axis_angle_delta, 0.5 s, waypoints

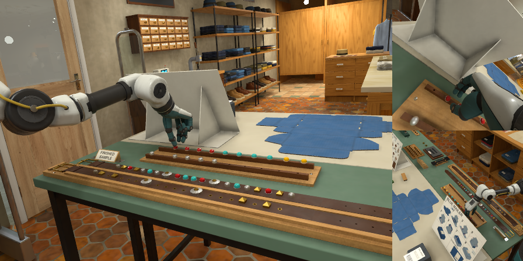R 642 -408 53, 4 0 -100, 100 1 4, 20, tips 15 29 124, 23 65 125, 6 64 125, -10 40 66, -21 39 59. Base. Camera -116 -975 343, 81 52 -27, 52 -85 -10

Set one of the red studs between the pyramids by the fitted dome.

position: 0.1 1.3 -1.4; thumb: 0.0 0.0 0.0; middle: 0.0 0.0 0.0; ring: 0.0 0.0 0.0; little: 0.0 0.0 0.0
base: 0.0 0.1 0.0
